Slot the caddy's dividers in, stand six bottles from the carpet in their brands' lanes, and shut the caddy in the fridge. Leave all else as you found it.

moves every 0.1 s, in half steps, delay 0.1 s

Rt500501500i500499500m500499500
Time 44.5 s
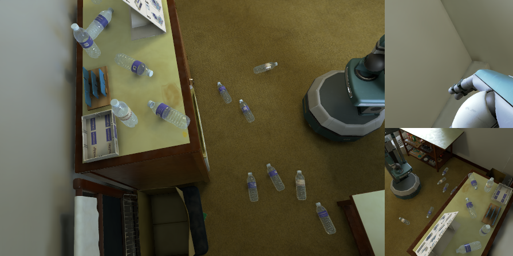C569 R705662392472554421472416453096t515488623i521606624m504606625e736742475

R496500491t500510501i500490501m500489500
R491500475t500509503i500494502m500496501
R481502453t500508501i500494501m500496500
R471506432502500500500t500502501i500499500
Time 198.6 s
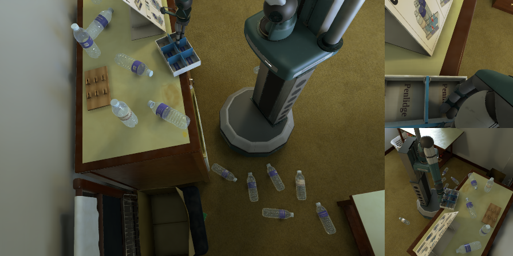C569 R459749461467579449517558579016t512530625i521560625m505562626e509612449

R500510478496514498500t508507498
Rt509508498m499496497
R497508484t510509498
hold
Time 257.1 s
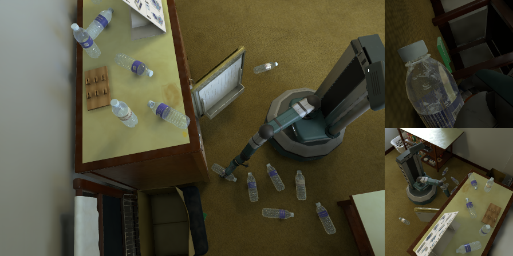C569 R506993339445583501446465423053t515513624i521580625m504582625e576875379

Rt502534492
hold
R500494500
R500486500
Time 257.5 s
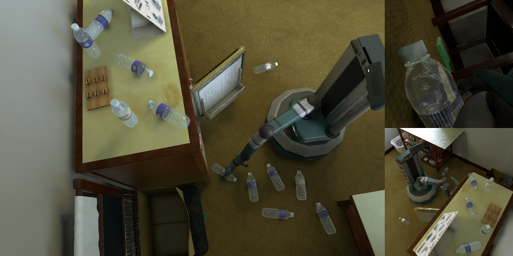C569 R506993339445583501446465423053t515513624i522580625m504582625e576875379

R498464500
R496438500498502500500
R495416505493506495500
R489396509487512490500
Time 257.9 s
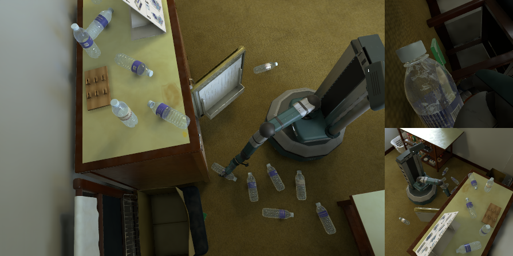C569 R506981339446584500444464425053t516512624i522580625m504582625e576864380

R480386515476520483500
R471386524465530476500
R463386531458536473500
R460386535454540473500
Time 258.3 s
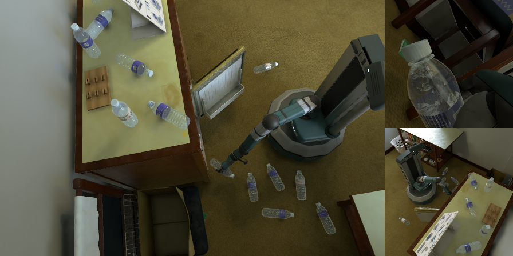C569 R501958343459591489425460448053t515512624i522579625m504582625e579843386

R456390537453542473500
R452392540453542475500
R453392542453542477500
R451394544451542480500
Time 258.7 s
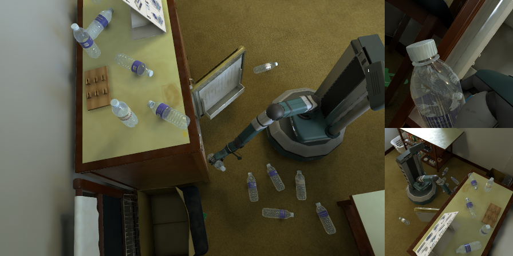C569 R492935350470589467407465489053t515512624i522579625m504582625e583829395

R447398547450542484500
R441404547450540486500
R431420547448540490500
R423442543447540494500
